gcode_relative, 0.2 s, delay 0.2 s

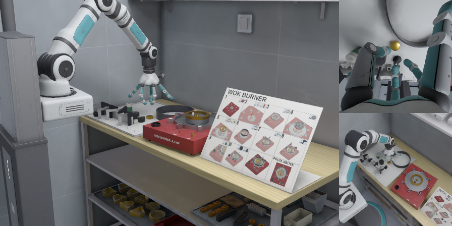R 593 187 101, 0 0 -100, -67 -74 0, 43, tips 0 -30 146, 110 -35 132, 17 24 146, -18 23 147, -113 -37 129. Base. Camera -443 -1584 626, 53 80 -28, 84 -55 -1

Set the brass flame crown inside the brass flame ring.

G91 G1 X0.2 Y0.2 Z-20.5 A0.0 B0.0 C0.0 S42.7
M100 (index) 1.5 0.0 -1.5
